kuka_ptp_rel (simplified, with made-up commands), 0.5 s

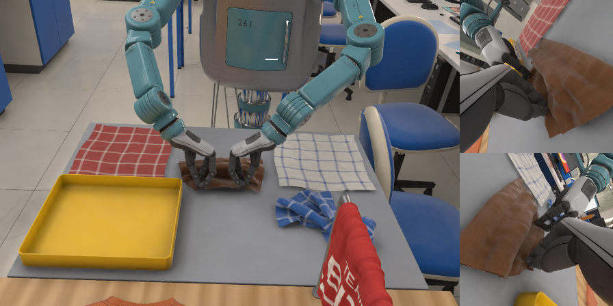R joints 78 17 -94 42 129 -48 -96, 618 -90 25, 25 8 -96, -7 100 7, 0, tips 11 43 124, 20 43 123, 4 51 126. L joints 81 14 -102 57 111 -32 -55, 595 16 25, 20 0 -98, -18 98 -4, 0, tips 14 -39 125, 22 -50 125, 4 -49 125. Torso joints 309. Base. Camera 1446 62 685, -82 -8 -56, -13 99 5

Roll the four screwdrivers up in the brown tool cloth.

L: PTP_REL {A1 -0.69, A2 -0.90, A3 1.69, A4 -2.67, A5 -0.08, A6 -1.21, A7 -5.92}
